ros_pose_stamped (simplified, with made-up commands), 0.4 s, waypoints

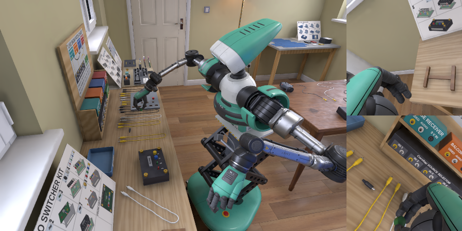R 468 -399 106, 1 0 -100, 98 -17 1, 9, tips 15 35 124, 23 59 125, 6 58 125, -10 42 56, -22 41 51. L 420 432 205, 1 0 -100, -92 -39 -1, 25, tips 15 -27 125, 24 -67 126, 6 -67 126, -10 -41 66, -21 -39 60. Base. Camera 713 768 805, -31 -78 -54, -93 37 1
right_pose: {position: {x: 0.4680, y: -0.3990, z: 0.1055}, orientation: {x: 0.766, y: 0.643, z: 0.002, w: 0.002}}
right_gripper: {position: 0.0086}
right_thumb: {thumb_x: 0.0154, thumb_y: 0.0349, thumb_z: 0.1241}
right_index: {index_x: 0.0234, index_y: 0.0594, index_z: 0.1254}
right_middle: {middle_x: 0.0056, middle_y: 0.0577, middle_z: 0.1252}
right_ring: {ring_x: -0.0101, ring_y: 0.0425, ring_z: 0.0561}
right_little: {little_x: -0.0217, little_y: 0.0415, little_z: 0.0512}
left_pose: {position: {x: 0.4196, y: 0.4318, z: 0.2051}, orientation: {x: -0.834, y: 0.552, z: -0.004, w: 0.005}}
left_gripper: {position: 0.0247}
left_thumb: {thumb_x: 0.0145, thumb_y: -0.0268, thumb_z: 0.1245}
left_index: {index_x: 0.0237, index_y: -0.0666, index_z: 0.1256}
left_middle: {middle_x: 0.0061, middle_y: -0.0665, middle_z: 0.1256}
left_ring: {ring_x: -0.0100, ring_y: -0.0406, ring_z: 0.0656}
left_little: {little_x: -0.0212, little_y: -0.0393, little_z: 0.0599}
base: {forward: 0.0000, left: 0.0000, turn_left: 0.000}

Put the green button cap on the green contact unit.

right_pose: {position: {x: 0.4848, y: -0.2988, z: 0.1056}, orientation: {x: 0.761, y: 0.649, z: 0.006, w: -0.001}}
right_gripper: {position: 0.0000}
right_thumb: {thumb_x: 0.0154, thumb_y: 0.0529, thumb_z: 0.1181}
right_index: {index_x: 0.0220, index_y: 0.0500, index_z: 0.1220}
right_middle: {middle_x: 0.0054, middle_y: 0.0493, middle_z: 0.1212}
right_ring: {ring_x: -0.0102, ring_y: 0.0427, ring_z: 0.0558}
right_little: {little_x: -0.0211, little_y: 0.0407, little_z: 0.0515}
left_pose: {position: {x: 0.4198, y: 0.4318, z: 0.2052}, orientation: {x: -0.834, y: 0.552, z: -0.004, w: 0.005}}
left_gripper: {position: 0.0249}
left_thumb: {thumb_x: 0.0144, thumb_y: -0.0268, thumb_z: 0.1243}
left_middle: {middle_x: 0.0062, middle_y: -0.0669, middle_z: 0.1257}
left_ring: {ring_x: -0.0100, ring_y: -0.0407, ring_z: 0.0655}
left_little: {little_x: -0.0210, little_y: -0.0393, little_z: 0.0599}
